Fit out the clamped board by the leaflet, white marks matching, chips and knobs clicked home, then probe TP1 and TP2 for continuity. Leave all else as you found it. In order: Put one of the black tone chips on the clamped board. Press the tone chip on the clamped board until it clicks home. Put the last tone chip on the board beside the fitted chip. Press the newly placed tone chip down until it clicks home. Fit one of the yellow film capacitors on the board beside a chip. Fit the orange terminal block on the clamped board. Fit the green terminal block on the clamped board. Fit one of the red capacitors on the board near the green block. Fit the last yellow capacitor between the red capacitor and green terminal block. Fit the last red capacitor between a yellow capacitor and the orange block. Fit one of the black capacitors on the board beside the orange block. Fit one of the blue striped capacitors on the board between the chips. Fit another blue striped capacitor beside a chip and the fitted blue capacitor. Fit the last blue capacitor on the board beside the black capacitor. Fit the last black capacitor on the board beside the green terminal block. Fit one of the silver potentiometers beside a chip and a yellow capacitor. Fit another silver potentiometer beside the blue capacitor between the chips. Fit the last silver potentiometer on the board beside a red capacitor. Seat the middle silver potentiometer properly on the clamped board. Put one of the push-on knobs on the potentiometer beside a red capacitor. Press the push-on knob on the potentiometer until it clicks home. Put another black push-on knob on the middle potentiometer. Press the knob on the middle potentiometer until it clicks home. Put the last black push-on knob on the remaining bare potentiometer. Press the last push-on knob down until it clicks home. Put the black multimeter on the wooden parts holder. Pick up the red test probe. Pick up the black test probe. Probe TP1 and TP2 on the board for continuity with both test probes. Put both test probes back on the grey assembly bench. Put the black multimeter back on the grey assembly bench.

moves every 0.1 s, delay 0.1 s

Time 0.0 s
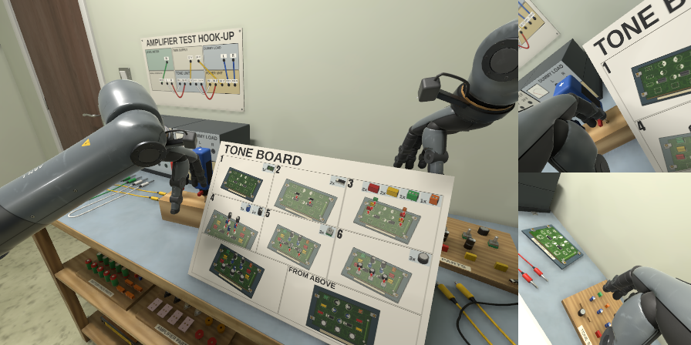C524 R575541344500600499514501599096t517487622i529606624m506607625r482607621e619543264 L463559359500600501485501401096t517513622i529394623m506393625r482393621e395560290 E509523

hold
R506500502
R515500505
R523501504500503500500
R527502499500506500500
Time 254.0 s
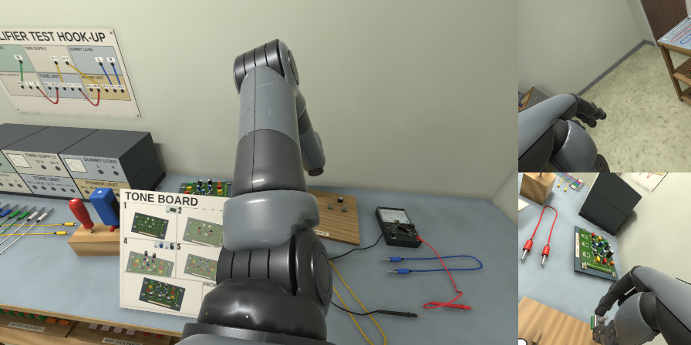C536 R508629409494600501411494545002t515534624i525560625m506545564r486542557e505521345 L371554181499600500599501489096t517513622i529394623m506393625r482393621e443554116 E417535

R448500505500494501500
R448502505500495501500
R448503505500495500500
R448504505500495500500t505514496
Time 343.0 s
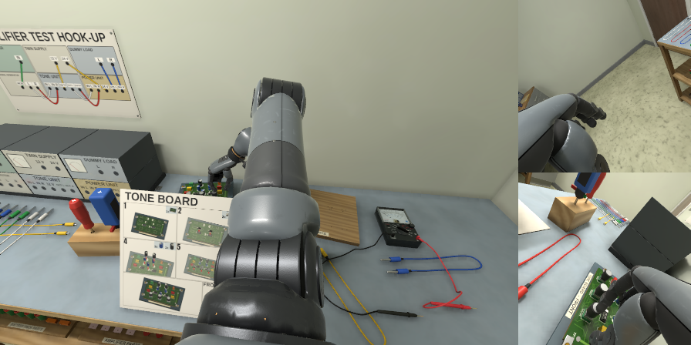C536 R464634414493600498400493498012t517526623i525567625m506544575r487541566e511535352 L371554181499600500599501489096t517513622i529394623m506393625r482393621e443554116 E417535

R501513500i500501500
R502514500
hold
Ri500503501
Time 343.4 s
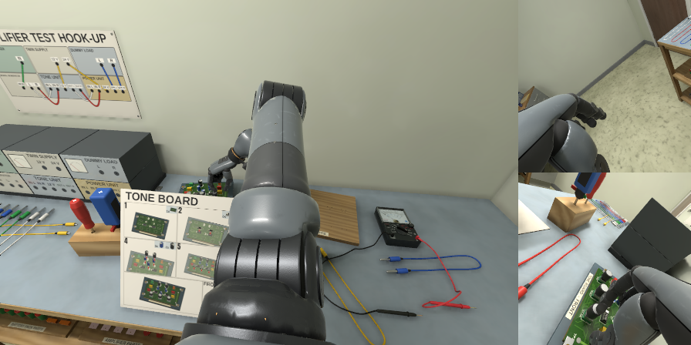C536 R463635415492600499400492498012t517526623i525565624m506544575r487541566e511537353 L371554181499600501599501489096t517513622i529394623m506393625r482393621e442554117 E417535

hold
Ri500504502
hold
Ri500505502
R502508501
R502498501i501506502
R501484499
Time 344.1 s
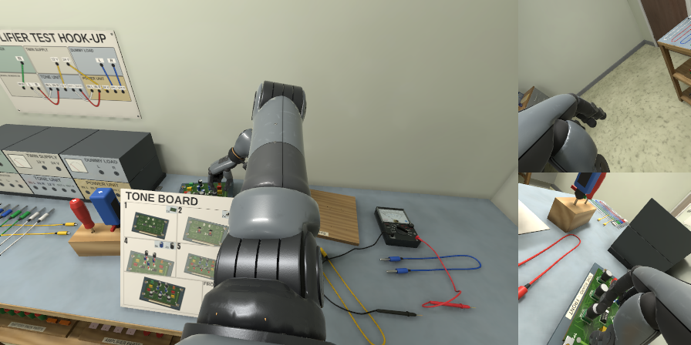C536 R463634415492600498400492498012t517526623i525566625m506544575r487541566e511537353 L371554181499600501599501489096t517513622i529394623m506393625r482393621e442554117 E417535

R499467497
R499456490500500499500i500498499
R499452482i500496499
R497453479
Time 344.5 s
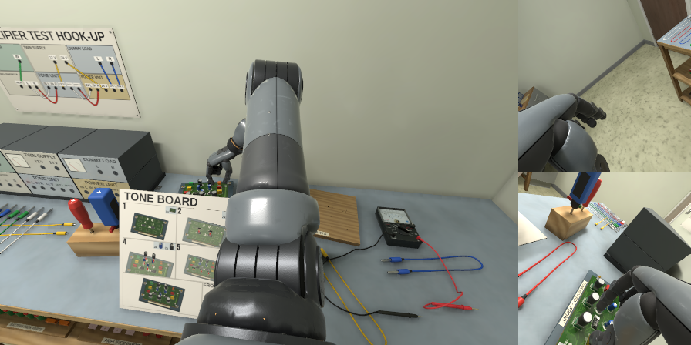C536 R464623412494600498400494498014t517526623i526570626m506544575r487541566e508525347 L371554181499600500599501489096t517513622i529394623m506393625r482393621e443554115 E417535

R497458480
R498465483
R499474487499500500500
R499483492
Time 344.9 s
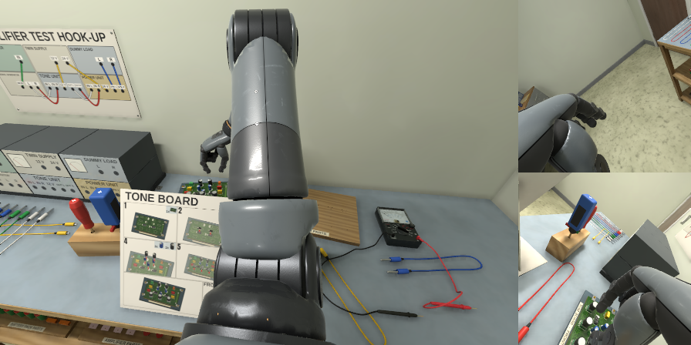C536 R463605404494600499400494498013t517526623i525567625m506544575r487541566e503509337 L371554181499600500599501489096t517513622i529394623m506393625r482393621e443554116 E417535

R500493496
hold
hold
hold
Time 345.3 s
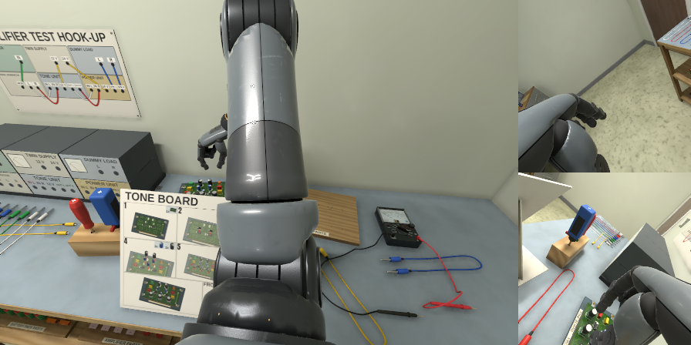C536 R463600402494600498400494498013t517526623i525567625m506544575r487541566e502506334 L371554181499600500599501489096t517513622i529394623m506393625r482393621e443554116 E417535

R499500500
R493501499500500502500
R484503497500498504500
R472505495501497506500
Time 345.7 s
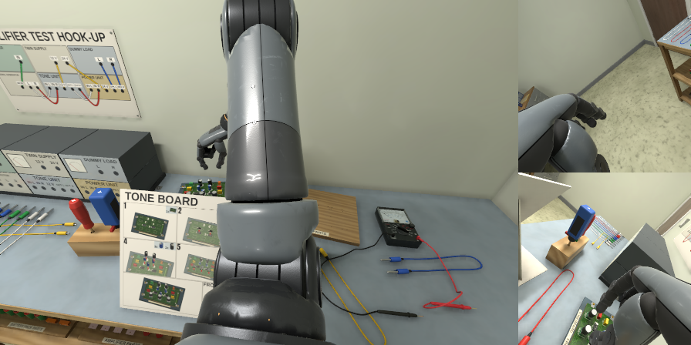C536 R462600402493600498400493498013t517526623i525567625m506544575r487541566e503506335 L371554181499600500599501489096t517513622i529394623m506393625r482393621e443554116 E417535

R459505492501496508500
R446503487501495511500
R435497482502494514500
R424489477502493516500
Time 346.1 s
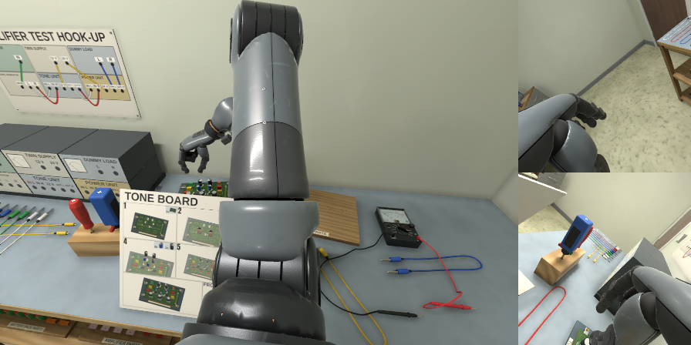C536 R444602398481598498402481492012t517526623i525567625m506544575r487541566e505509337 L371554181499600500599501489096t517513622i529394623m506393625r482393621e443554116 E417535

R415478470502493519500
R408464463503493521500
R406447455502493524500
R407427447502494526500
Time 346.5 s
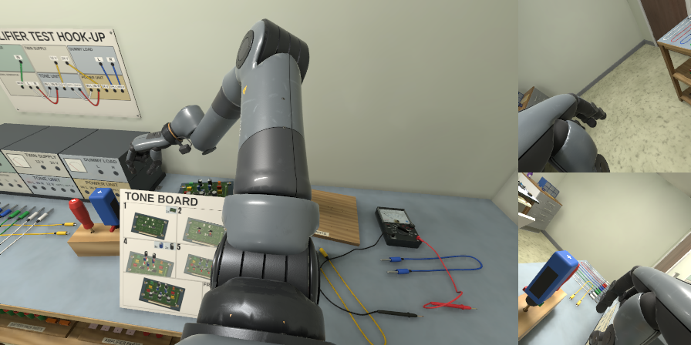C536 R408592385456590497412457481012t517526623i525567625m506544575r487541566e507516343 L371554181499600500599501489096t517513622i529394623m506393625r482393621e443554116 E417535

R415406442501496527500
R430393446496500526500
R452406461488507518500
R473440478480511505500
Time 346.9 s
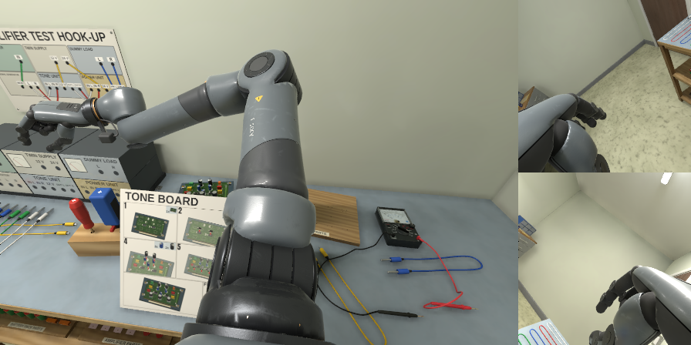C536 R372554361427568493435427478012t517526623i525567625m506544575r487541566e507527349 L371554181499600500599501489096t517513622i529394623m506393625r482393621e443554116 E417535

R487475485475511493500
R495498485477508485500
R504513485487504479500
R517521492503499476500
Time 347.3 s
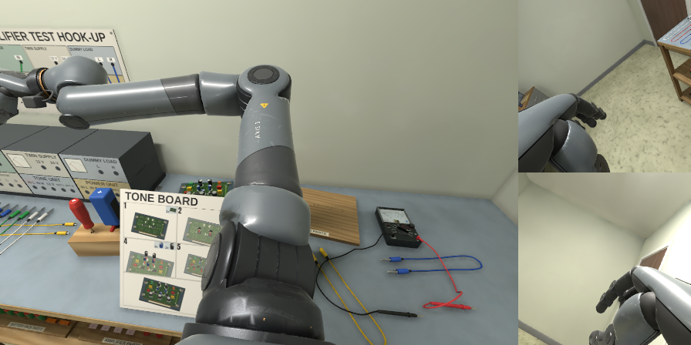C536 R365539352430569482429430512012t517526623i525567625m506544575r487541566e504531351 L371554181499600500599501489096t517513622i529394623m506393625r482393621e443554116 E417535

R526523506519496478500
R530519518528492481500
R530516525530490483500
R528513525529488484500
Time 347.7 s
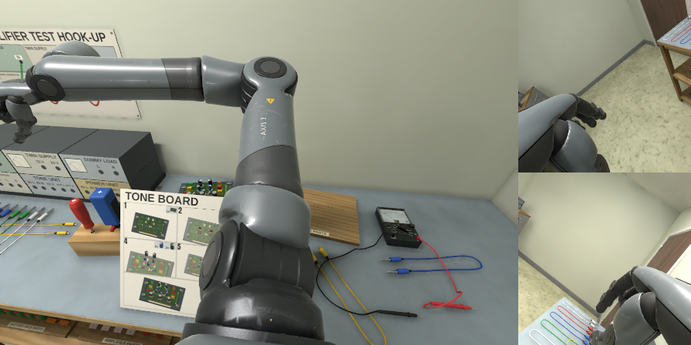C536 R375549354455589497411455496012t517526623i525567625m506544575r487541566e506527349 L371554181499600500599501489096t517513622i529394623m506393625r482393621e443554116 E417535

R527510523527487485500
R526507519525486485500
R525504515522485486500e503489494
R523502512519486487500e502489494
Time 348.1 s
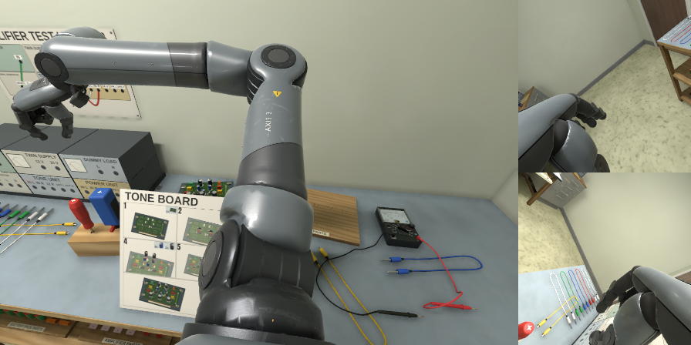C536 R387554365472592529408483465012t517526623i525567625m506544575r487541566e509523347 L371554181499600500599501489096t517513622i529394623m506393625r482393621e443554116 E417535

R520501511517486487500e501492495
R517500509514487489500e500494496
R515500507511488490500e501494496
R513499504509490492500e501495497
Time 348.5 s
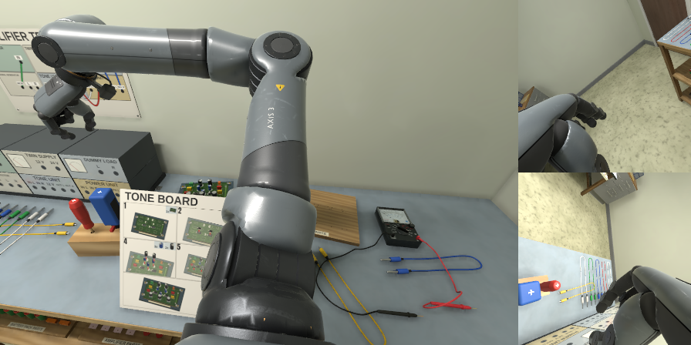C536 R396555371480586547417510446012t517526623i525567625m506544575r487541566e510518344 L371554181499600500599501489096t517513622i529394623m506393625r482393621e443554116 E417535

R510499503507492493500e500496498
R507499502505494495500
R504499502503497497500
R502500501
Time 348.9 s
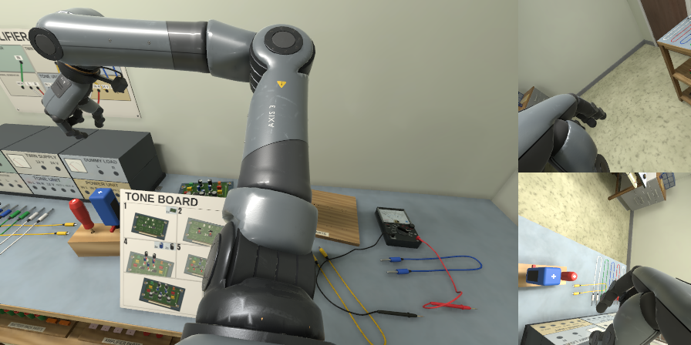C536 R400555373481582554426525438012t517526623i525567625m506544575r487541566e510517343 L371554181499600500599501489096t517513622i529394623m506393625r482393621e443554116 E417535

hold
hold
R500499499500499500500
B503500500
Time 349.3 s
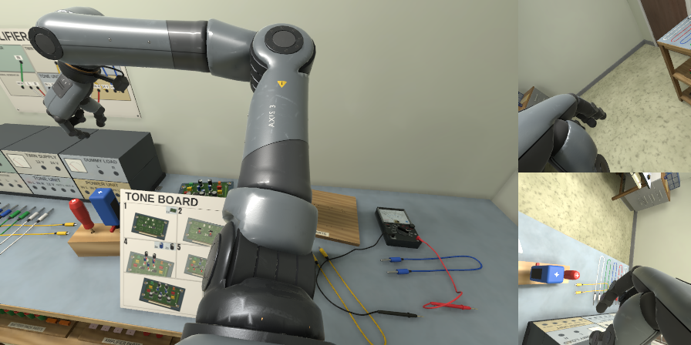C536 R401555373482581555427526437012t517526623i525567625m506544575r487541566e510516343 L371554181499600500599501489096t517513622i529394623m506393625r482393621e443554116 E417535

R500500500 B509500501
B518500503
B528500505
B537500508
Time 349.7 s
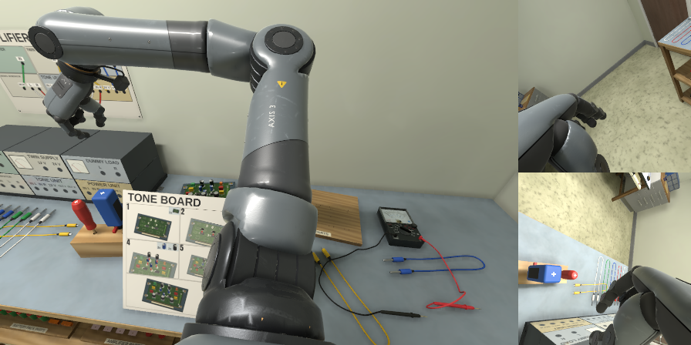C536 R400554373481581555427526437012t517526623i525567625m506544575r487541566e509517343 L371554181499600500599501489096t517513622i529394623m506393625r482393621e441554116 E417535

B545501509
B551501510
B557501509
B562501508
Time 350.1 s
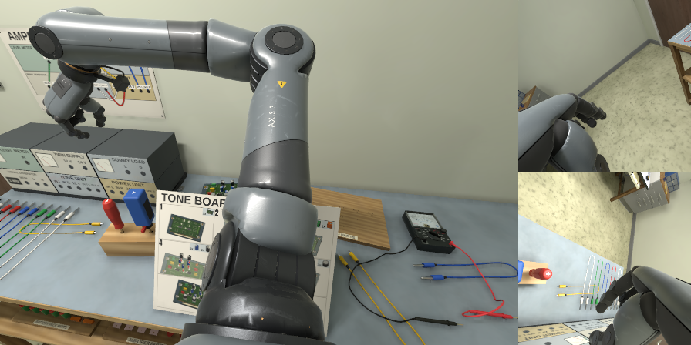C536 R400555373481581555427526437012t517526623i525567625m506544575r487541566e510517343 L371554181499600500599501489096t517513622i529394623m506393625r482393621e443554116 E417535

B566501509
B569501509
B570501509
B569501509
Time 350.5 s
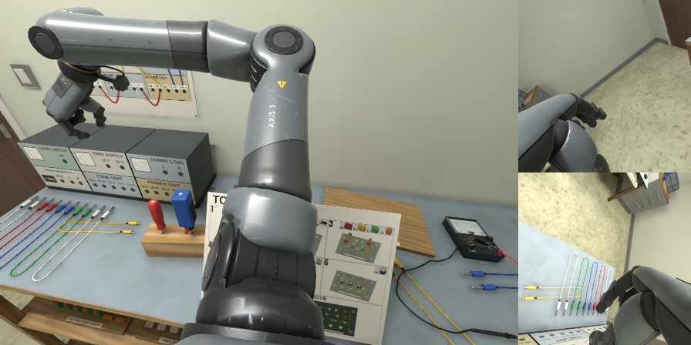C536 R400555373481581555427526437012t517526623i525567625m506544575r487541566e510517343 L371554181499600500599501489096t517513622i529394623m506393625r482393621e443554115 E417535

B567501509
B565500508
B561500508
B555500508
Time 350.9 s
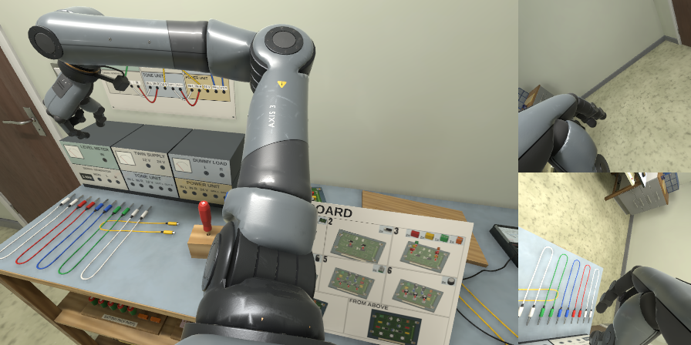C536 R401555373482581555427526437012t517526623i525567625m506544575r487541566e511517343 L371554181500600500599501489096t517513622i529394623m506393625r482393621e443554116 E417535

B549500509
B542500506
B533500505
B524500504
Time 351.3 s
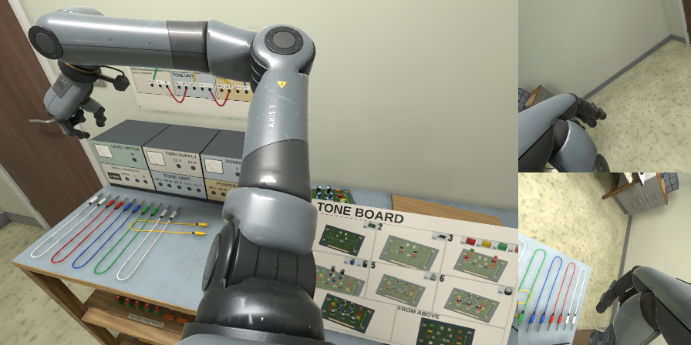C536 R401555373482581555427527437012t517526623i525567625m506544575r487541566e511517343 L371555181500600500599500489096t517513622i529394623m506393625r482393621e444554116 E417535

B515500502
B507500501
hold
hold
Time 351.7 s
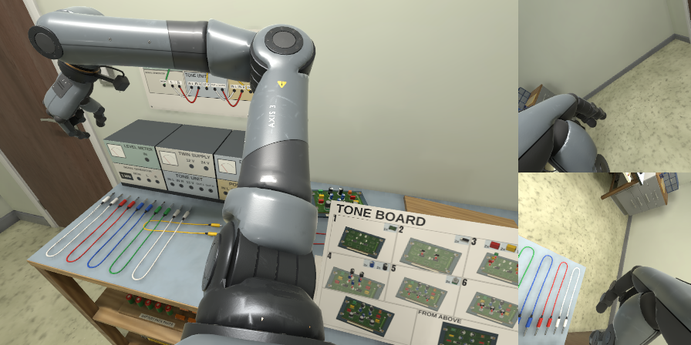C536 R401555373482581555427527437012t517526623i525567625m506544575r487541566e511517343 L371555181500600500599500489096t517513622i529394623m506393625r482393621e443554116 E417535

hold
hold
hold
hold
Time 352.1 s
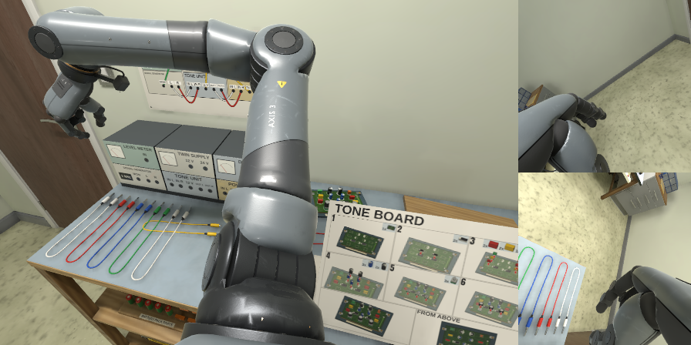C536 R400555373481581555427526437012t517526623i525567625m506544575r487541566e510517343 L371554181499600500599501489096t517513622i529394623m506393625r482393621e443554116 E417535

hold
hold
B498500498
B491500493
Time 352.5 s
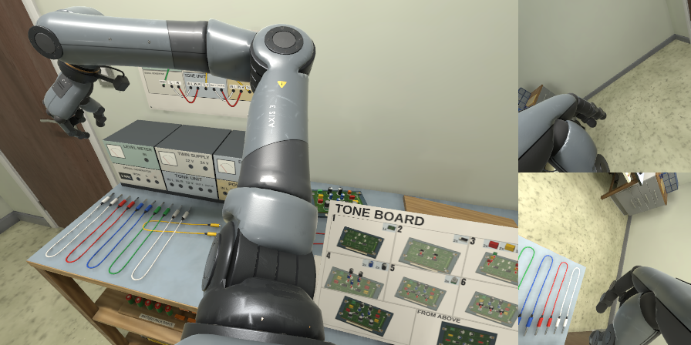C536 R401555373481581555427526437012t517526623i525567625m506544575r487541566e510517343 L371554181499600500599501489096t517513622i529394623m506393625r482393621e443554116 E417535

B480500486
B469501478
R508497501 B460501470
L506497501 B452502464
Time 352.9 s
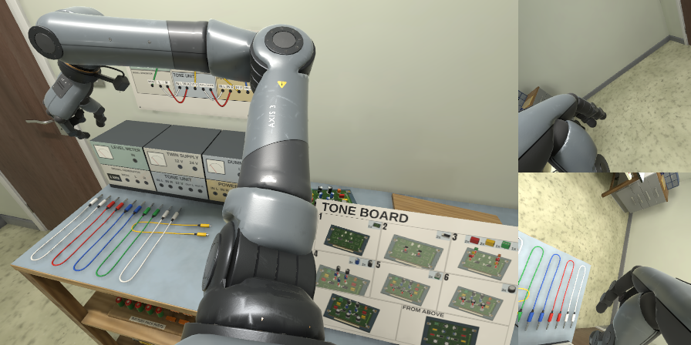C536 R401555373482581555427527437012t517526623i525567625m506544575r487541566e512517343 L371555181500600500599500489096t517513622i529394623m506393625r482393621e444554116 E417535

L503498501 B445502460
B439503457
B435503455
B433503453
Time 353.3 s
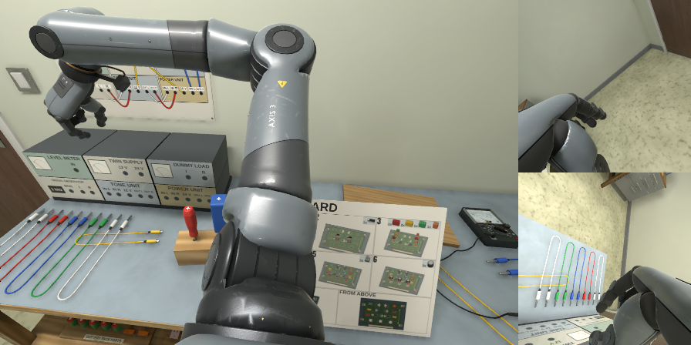C536 R401555373482581555427526437012t517526623i525567625m506544575r487541566e511516342 L371554181500600500599500489096t517513622i529394623m506393625r482393621e443554115 E417535

B432503453
B433503453
B436503455
B440503458
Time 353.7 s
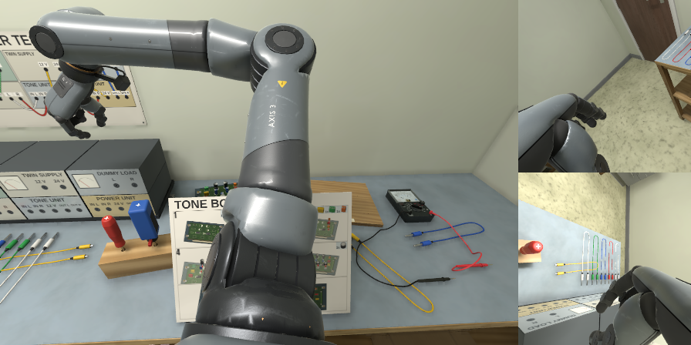C536 R401555373481581555427526437012t517526623i525567625m506544575r487541566e510516343 L371554181499600500599501489096t517513622i529394623m506393625r482393621e442554116 E417535

B446502463
B453502469
B462501474
R497501499 B472501480
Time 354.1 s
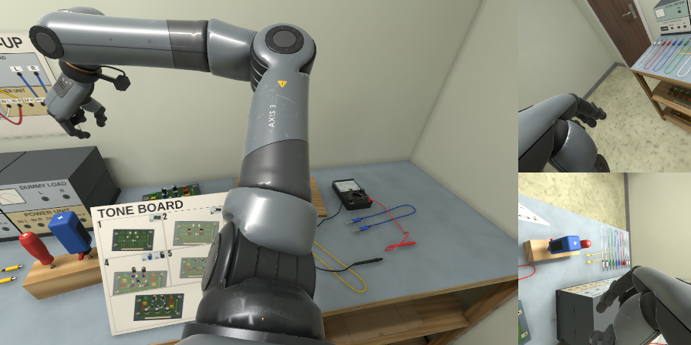C536 R401554373481581555427526437012t517526623i525567625m506544575r487541566e510516343 L371554181499600500599501489096t517513622i529394623m506393625r482393621e442554116 E417535

B482501488
R495502499 L496502499 B492500495
B498500494
L497502499 B499500484
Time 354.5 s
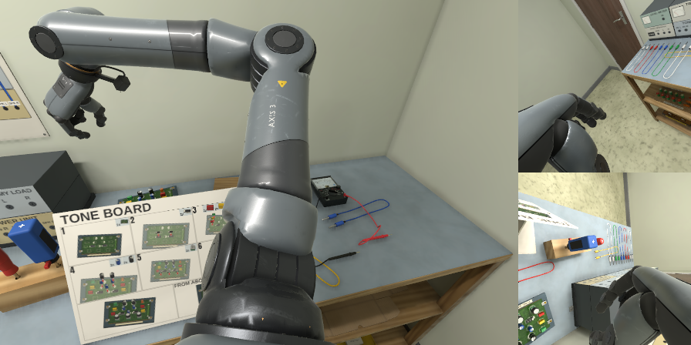C536 R400554373481581555427526437012t517526623i525567625m506544575r487541566e510516343 L371554181499600500599501489096t517513622i529394623m506393625r482393621e442554116 E417535

R499500500 B498500469
R503499502 L502499503 B497501455
R505500504 B495501445
R503500503 B494501437
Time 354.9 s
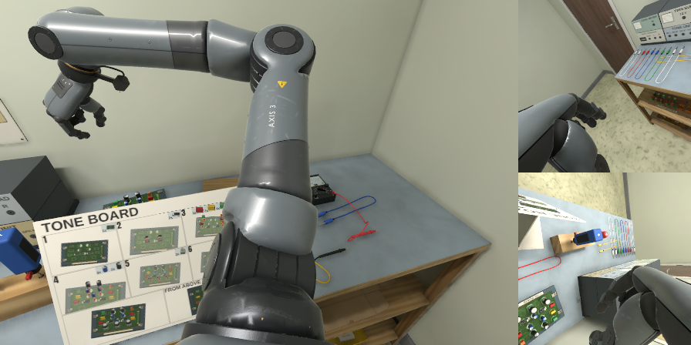C536 R401555373482581555427527437012t517526623i525567625m506544575r487541566e511517344 L371555181500600501599501489096t517513622i529394623m506393625r482393621e443554116 E417535

B494501432
R500499499 B494501428
L500500500 B493501424
B493501423
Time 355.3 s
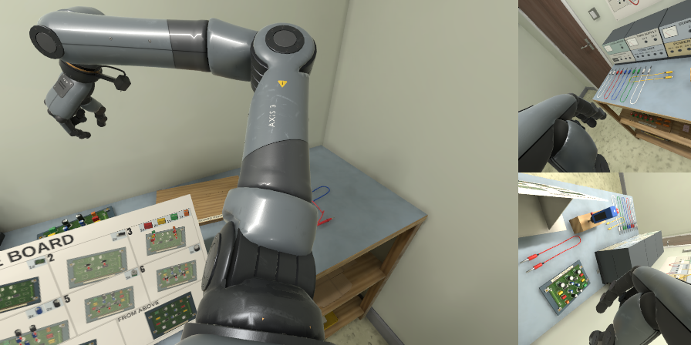C536 R401555373482581555427526437012t517526623i525567625m506544575r487541566e511516343 L371554181500600500599501489096t517513622i529394623m506393625r482393621e443554116 E417535

R502500501 B494501425
L501499500 B494501430
B494501435
B495501443
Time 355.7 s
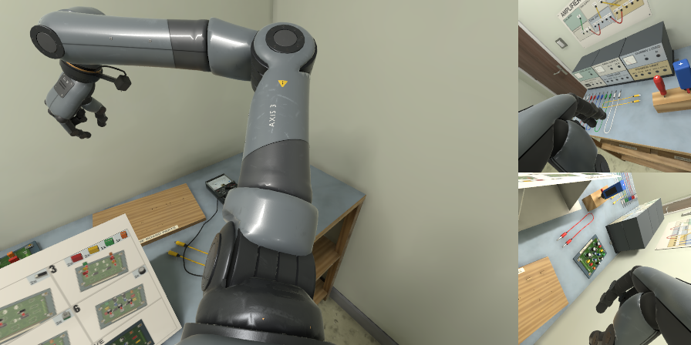C536 R401555373481581555427526437012t517526623i525567625m506544575r487541566e511516342 L371554181499600500599501489096t517513622i529394623m506393625r482393621e442554116 E417535

L500500498 B496501452
R499500499 B497501463
R498500499 L500500499 B498501475
L500500498 B499501487
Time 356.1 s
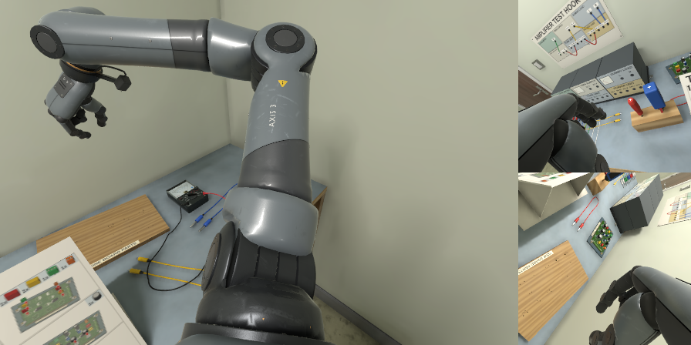C536 R401555373481581555427526437012t517526623i525567625m506544575r487541566e511516342 L371554181499600500599501489096t517513622i529394623m506393625r482393621e442554116 E417535

R498499498
hold
hold
L500500500
